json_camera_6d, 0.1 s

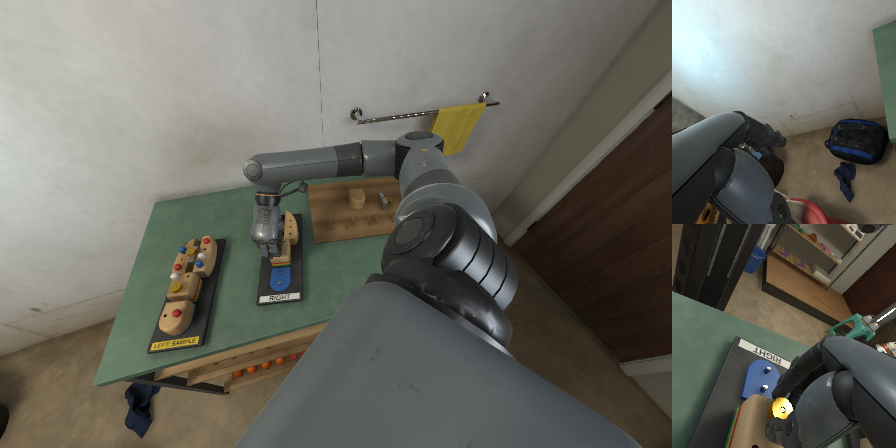R -169 69 647, 1 64 77, -16 76 -63, 17, tips 17 30 123, 25 63 125, 6 64 124, -13 40 61. L -559 332 79, 0 64 77, 79 47 -39, 96, tips 17 13 122, 29 -106 123, 6 -107 125, -18 -107 121. Base. Head -52 50. Camera 630, 0 -64 -77
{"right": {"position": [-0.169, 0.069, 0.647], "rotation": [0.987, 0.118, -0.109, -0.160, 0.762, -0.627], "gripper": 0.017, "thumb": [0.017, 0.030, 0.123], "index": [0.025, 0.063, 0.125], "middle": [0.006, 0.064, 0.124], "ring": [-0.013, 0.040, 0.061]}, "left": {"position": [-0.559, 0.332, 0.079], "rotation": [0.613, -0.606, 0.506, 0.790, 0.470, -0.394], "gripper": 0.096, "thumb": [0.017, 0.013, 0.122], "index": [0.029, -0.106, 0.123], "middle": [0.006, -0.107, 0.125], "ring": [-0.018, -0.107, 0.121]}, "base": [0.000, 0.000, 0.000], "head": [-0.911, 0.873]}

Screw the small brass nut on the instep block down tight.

{"right": {"position": [-0.169, 0.069, 0.647], "rotation": [0.821, 0.434, -0.370, -0.570, 0.638, -0.517], "gripper": 0.003, "thumb": [0.019, 0.045, 0.119], "index": [0.024, 0.056, 0.123], "middle": [0.006, 0.057, 0.122], "ring": [-0.013, 0.040, 0.059]}, "left": {"position": [-0.560, 0.333, 0.079], "rotation": [0.613, -0.606, 0.507, 0.790, 0.470, -0.394], "gripper": 0.096, "thumb": [0.017, 0.013, 0.122], "index": [0.029, -0.106, 0.123], "middle": [0.006, -0.107, 0.125], "ring": [-0.018, -0.107, 0.121]}, "base": [0.000, 0.000, 0.000], "head": [-0.911, 0.873]}
